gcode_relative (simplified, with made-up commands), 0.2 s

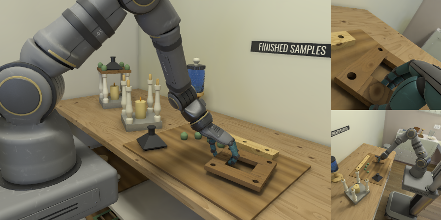R 509 -114 861, 30 6 -95, 20 -98 0, 35, tips 12 16 104, 17 63 105, 3 63 105. Base. Camera -38 -480 1199, 63 72 -30, 76 -65 2

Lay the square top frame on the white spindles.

G91 G1 X-0.1 Y-0.2 Z9.6 A0.0 B0.0 C0.0 S19.9
M100 (thumb) 0.0 -0.1 0.0
M100 (index) 0.0 0.1 0.0
